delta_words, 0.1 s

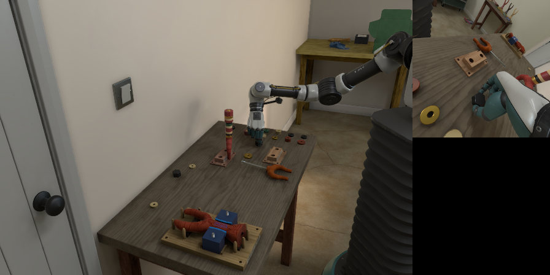R 216 736 1425, 0 100 0, -11 0 -99, 19, tips 15 22 124, 15 67 125, 7 45 63, -10 42 57, -22 41 52. Base. Camera 755, -2 44 90, 100 4 0

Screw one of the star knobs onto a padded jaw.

R up 4 close 15t500508499i501493499m500500500r501500500l500500500 B500500500
